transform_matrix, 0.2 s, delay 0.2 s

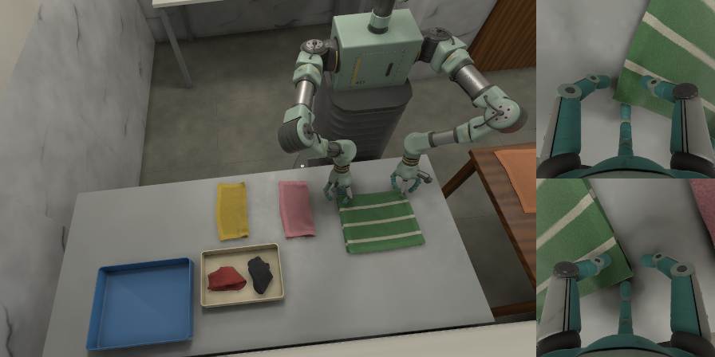R 425 -139 832, 37 0 -93, -80 -50 -32, 49, tips 0 -32 147, 28 17 146, -28 16 146. L 424 129 830, 37 0 -93, 81 -50 32, 49, tips 0 32 146, 28 -16 147, -28 -16 147. Base. Camera 957 -416 2029, -48 -1 -88, 8 100 -5
right matrix: 0.467 -0.803 0.369 0.425 -0.864 -0.503 -0.002 -0.139 0.187 -0.319 -0.929 0.832; gripper: 0.049; thumb: 0.000 -0.032 0.147; index: 0.028 0.017 0.146; middle: -0.028 0.016 0.146
left matrix: 0.461 0.805 0.373 0.424 0.867 -0.498 0.003 0.129 0.188 0.322 -0.928 0.830; gripper: 0.049; thumb: 0.000 0.032 0.146; index: 0.028 -0.016 0.147; middle: -0.028 -0.016 0.147
base: 0.000 0.000 0.000

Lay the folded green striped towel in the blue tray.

right matrix: 0.473 -0.811 0.344 0.425 -0.864 -0.504 -0.003 -0.140 0.176 -0.296 -0.939 0.835; thumb: 0.000 -0.034 0.147; index: 0.030 0.017 0.146; middle: -0.030 0.017 0.146
left matrix: 0.465 0.815 0.346 0.424 0.868 -0.497 0.002 0.129 0.173 0.299 -0.938 0.833; thumb: 0.000 0.034 0.146; index: 0.030 -0.017 0.146; middle: -0.029 -0.017 0.147
